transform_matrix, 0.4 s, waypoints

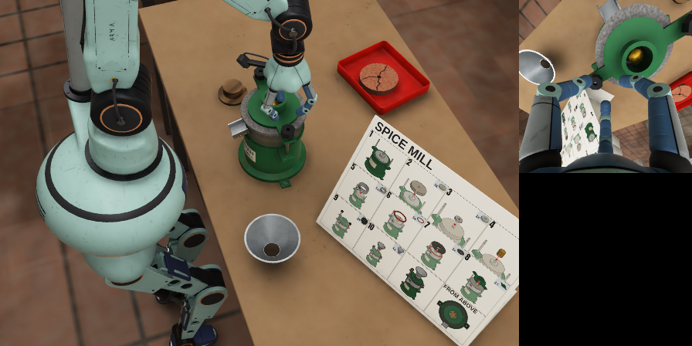R 295 -69 253, 0 1 -100, 90 44 0, 46, tips 0 -31 147, 27 16 147, -27 16 147. Base. Camera -63 -894 1275, 20 54 -82, 94 -34 0
matrix: -0.444 0.896 0.000 0.295 0.896 0.444 0.011 -0.069 0.010 0.005 -1.000 0.253; gripper: 0.046; thumb: 0.000 -0.031 0.147; index: 0.027 0.016 0.147; middle: -0.027 0.016 0.147
base: 0.000 0.000 0.000

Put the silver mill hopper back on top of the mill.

matrix: -0.508 0.861 0.002 0.295 0.861 0.508 -0.001 -0.095 -0.001 0.001 -1.000 0.212; thumb: 0.000 -0.030 0.147
